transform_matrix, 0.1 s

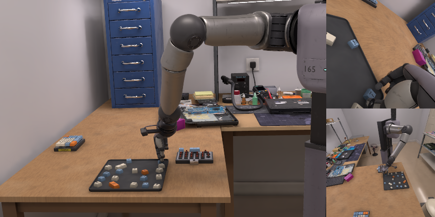R 242 -485 27, 0 0 -100, -45 -89 0, 11, tips 13 23 104, 13 56 105, 5 36 62, -8 34 55. Base. Camera 1040 461 464, -64 -74 -21, -75 66 -5
matrix: 0.891 -0.454 0.000 0.242 -0.454 -0.891 -0.004 -0.485 0.002 0.004 -1.000 0.027; gripper: 0.011; thumb: 0.013 0.023 0.104; index: 0.013 0.056 0.105; middle: 0.005 0.036 0.062; ring: -0.008 0.034 0.055
base: 0.000 0.000 0.000

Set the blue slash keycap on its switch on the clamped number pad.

matrix: 0.890 -0.455 0.001 0.242 -0.455 -0.890 -0.004 -0.485 0.002 0.003 -1.000 0.019
